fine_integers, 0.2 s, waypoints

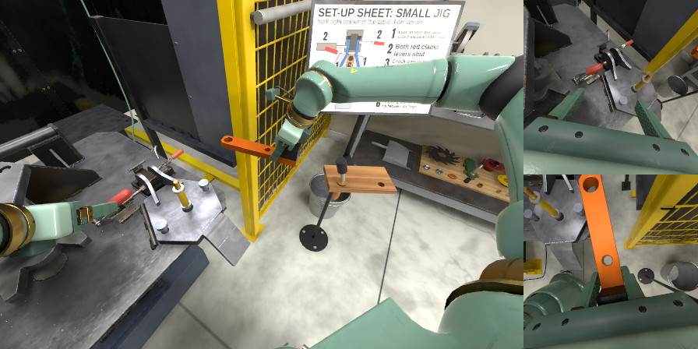R 546 -249 203, 27 26 -93, 70 -71 1, 38. L 507 192 235, 67 -21 -71, -30 -96 0, 90. Base. Head -24 46. Camera 167 -34 559, 64 -28 -72, -41 -91 0
54586,-24942,20258,-27350,-11290,-5337,3789,50719,19220,23546,27767,-4210,11401,9016,0,0,0,-4203,8000

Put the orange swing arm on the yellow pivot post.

55264,-18855,21098,-27713,-10598,-5395,48,50664,19259,23587,27752,-4209,11409,9016,-3,0,1,-4200,7999
